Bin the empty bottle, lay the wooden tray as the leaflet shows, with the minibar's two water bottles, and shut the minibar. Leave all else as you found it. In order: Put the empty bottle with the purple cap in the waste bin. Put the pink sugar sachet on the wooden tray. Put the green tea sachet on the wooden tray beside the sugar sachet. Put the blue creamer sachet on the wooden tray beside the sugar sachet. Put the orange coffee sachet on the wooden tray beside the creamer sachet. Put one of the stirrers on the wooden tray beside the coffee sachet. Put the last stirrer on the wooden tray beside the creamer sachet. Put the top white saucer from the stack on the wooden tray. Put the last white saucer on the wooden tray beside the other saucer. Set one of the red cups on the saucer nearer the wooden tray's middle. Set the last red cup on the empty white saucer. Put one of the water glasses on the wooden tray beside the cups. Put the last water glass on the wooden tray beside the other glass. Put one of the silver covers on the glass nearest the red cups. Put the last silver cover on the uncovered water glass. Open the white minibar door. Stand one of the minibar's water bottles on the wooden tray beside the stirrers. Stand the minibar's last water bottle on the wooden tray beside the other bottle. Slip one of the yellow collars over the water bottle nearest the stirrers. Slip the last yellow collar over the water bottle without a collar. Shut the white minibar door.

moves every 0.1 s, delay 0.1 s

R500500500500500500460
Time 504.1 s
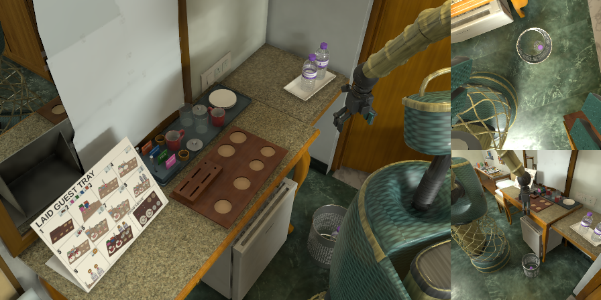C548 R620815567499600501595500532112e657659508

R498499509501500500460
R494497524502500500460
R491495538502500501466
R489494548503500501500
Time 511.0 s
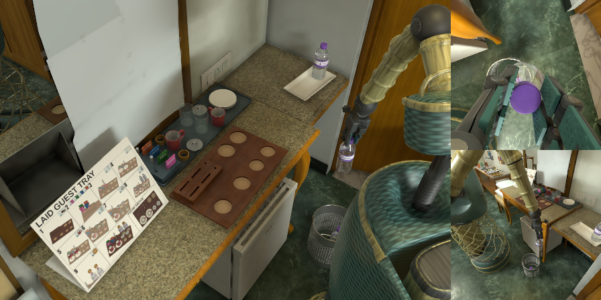C548 R632868596495599515595500531029e649698548

R493546477
R493546477499500500500
R492546477
R491545477
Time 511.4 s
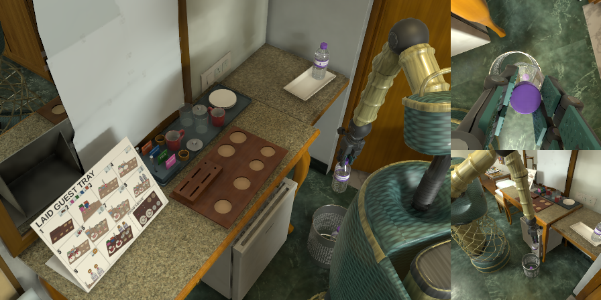C548 R629889586495599514595500531029e639714555

R491546477
R490546477
R491546477
R491544477
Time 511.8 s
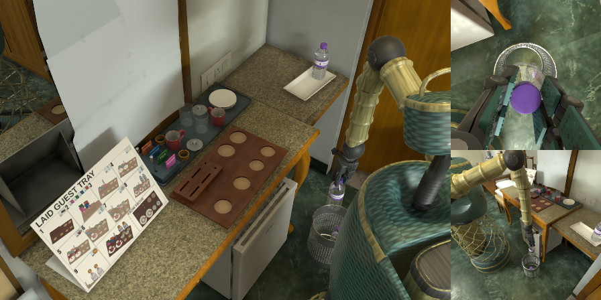C548 R625909576495599513595500531029e627733558

R493534482
R495523488
R497511494
hold
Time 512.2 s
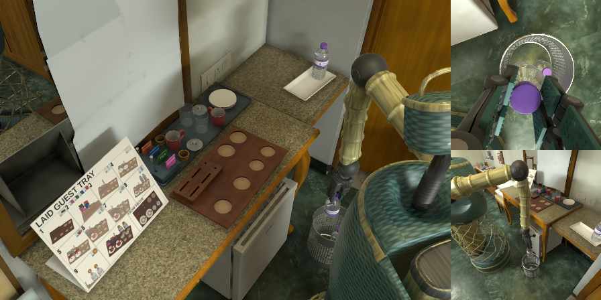C548 R622925568495599514595500531029e619748559

hold
hold
R500500500
R501507503
R503519507
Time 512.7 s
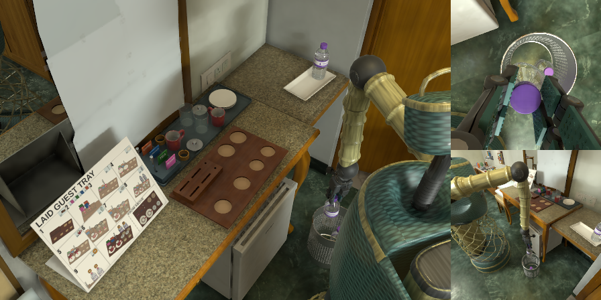C548 R622926568495599514595500531029e619749559

R504532508
R503542507e497541503
R501547503
R500549501
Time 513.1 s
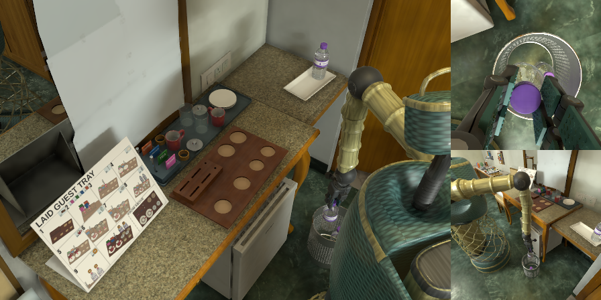C548 R623942571495599513595500531029e620762561

R500549500
R500549499501500500500
R499548499
R499548499
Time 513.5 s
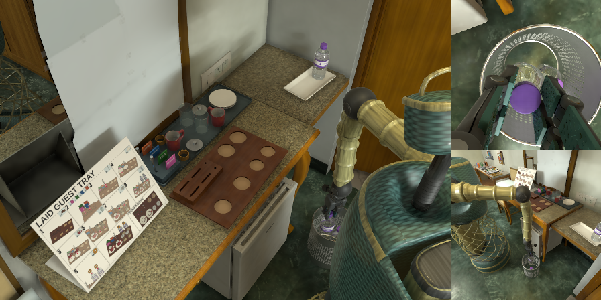C548 R623964571495599513595500531029e620784560

R500548500
R501549500
R500546499
R500541499
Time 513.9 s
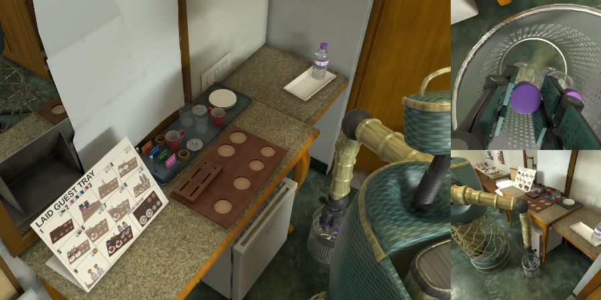C548 R623986571496599513595500531029e622807557

R500533500
R500522500
R500514500
R500511500
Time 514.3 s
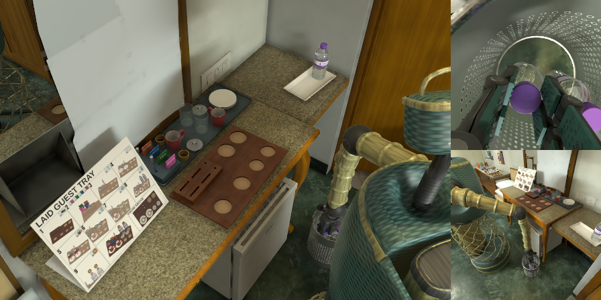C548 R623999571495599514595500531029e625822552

R501508499500500500517
R500503500
hold
hold
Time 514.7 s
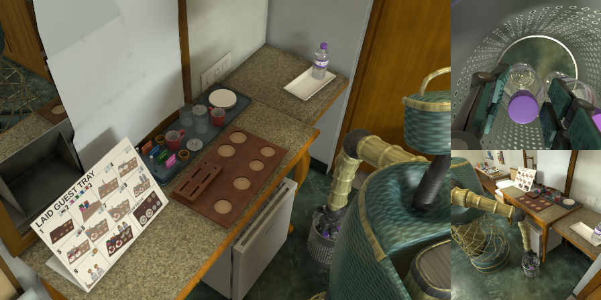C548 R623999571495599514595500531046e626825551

hold
hold
hold
hold
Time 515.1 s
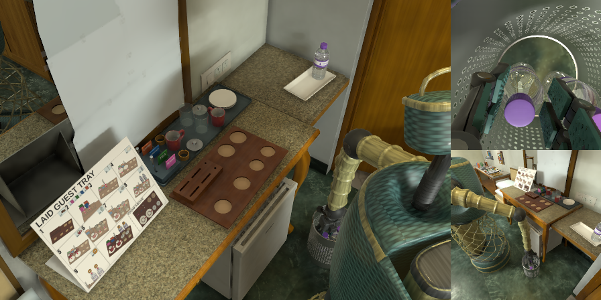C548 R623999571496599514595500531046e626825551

hold
hold
hold
hold
